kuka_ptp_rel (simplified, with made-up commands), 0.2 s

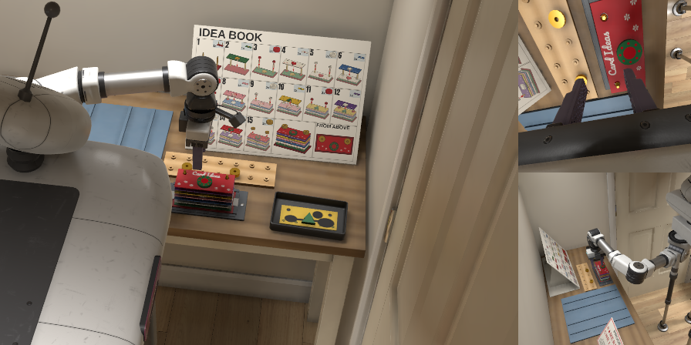R joints -29 100 82 106 78 95 12, 673 -202 116, 0 0 -100, -100 1 0, 49. Torso joints 557. Base. Camera -738 -356 1434, 72 1 -69, 8 -99 7

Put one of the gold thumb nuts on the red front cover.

PTP_REL {A1 -0.95, A2 -0.55, A3 0.83, A4 -4.13, A5 1.11, A6 0.13, A7 5.22}
GRIP(34.0)
